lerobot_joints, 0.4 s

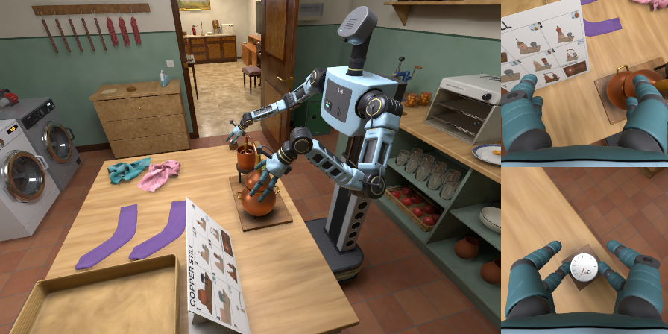R joints 12 48 -18 61 30 -38 129, 518 -590 68, 49 -35 -80, -58 -81 0, 62, tips 18 -40 131, 19 39 131, -19 27 131, -19 -28 131. L joints 23 33 -2 113 -136 93 -92, 551 279 343, 56 -22 -80, -35 -94 1, 112, tips 19 74 127, 19 -73 127, -19 -73 127, -19 73 127. Torso joints 813. Base. Camera 722 919 867, -18 -80 -57, -97 23 -2
{"right_j1.pos": 12.3, "right_j2.pos": 48.3, "right_j3.pos": -17.9, "right_j4.pos": 60.9, "right_j5.pos": 29.9, "right_j6.pos": -38.0, "right_j7.pos": 128.9, "right_grip.pos": 56, "right_thumb_x.pos": 18.4, "right_thumb_y.pos": -39.5, "right_thumb_z.pos": 130.9, "right_index_x.pos": 18.6, "right_index_y.pos": 39.0, "right_index_z.pos": 131.0, "right_middle_x.pos": -18.6, "right_middle_y.pos": 27.1, "right_middle_z.pos": 130.9, "right_ring_x.pos": -18.6, "right_ring_y.pos": -27.7, "right_ring_z.pos": 131.1, "left_j1.pos": 22.6, "left_j2.pos": 33.2, "left_j3.pos": -1.5, "left_j4.pos": 113.1, "left_j5.pos": -135.7, "left_j6.pos": 93.2, "left_j7.pos": -91.6, "left_grip.pos": 100, "left_thumb_x.pos": 18.7, "left_thumb_y.pos": 73.6, "left_thumb_z.pos": 126.6, "left_index_x.pos": 18.6, "left_index_y.pos": -72.7, "left_index_z.pos": 127.0, "left_middle_x.pos": -18.6, "left_middle_y.pos": -73.3, "left_middle_z.pos": 126.9, "left_ring_x.pos": -18.6, "left_ring_y.pos": 73.3, "left_ring_z.pos": 127.1, "t1.pos": 812.9, "forward.pos": 0.0, "left.pos": 0.0, "turn_left.pos": 0.0}

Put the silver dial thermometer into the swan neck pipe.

{"right_j1.pos": 8.1, "right_j2.pos": 55.2, "right_j3.pos": -15.4, "right_j4.pos": 72.4, "right_j5.pos": 33.0, "right_j6.pos": -44.9, "right_j7.pos": 132.4, "right_grip.pos": 56, "right_thumb_x.pos": 18.4, "right_thumb_y.pos": -39.5, "right_thumb_z.pos": 130.3, "right_index_x.pos": 18.6, "right_index_y.pos": 38.6, "right_index_z.pos": 131.0, "right_middle_x.pos": -18.6, "right_middle_y.pos": 14.9, "right_middle_z.pos": 127.9, "right_ring_x.pos": -18.6, "right_ring_y.pos": -15.4, "right_ring_z.pos": 128.1, "left_j1.pos": 22.6, "left_j2.pos": 33.2, "left_j3.pos": -1.5, "left_j4.pos": 113.1, "left_j5.pos": -135.7, "left_j6.pos": 93.1, "left_j7.pos": -91.6, "left_grip.pos": 100, "left_thumb_x.pos": 18.7, "left_thumb_y.pos": 73.6, "left_thumb_z.pos": 126.6, "left_index_x.pos": 18.6, "left_index_y.pos": -72.6, "left_index_z.pos": 127.1, "left_middle_x.pos": -18.6, "left_middle_y.pos": -73.4, "left_middle_z.pos": 126.6, "left_ring_x.pos": -18.6, "left_ring_y.pos": 73.1, "left_ring_z.pos": 127.1, "t1.pos": 813.1, "forward.pos": 0.0, "left.pos": 0.1, "turn_left.pos": 0.0}
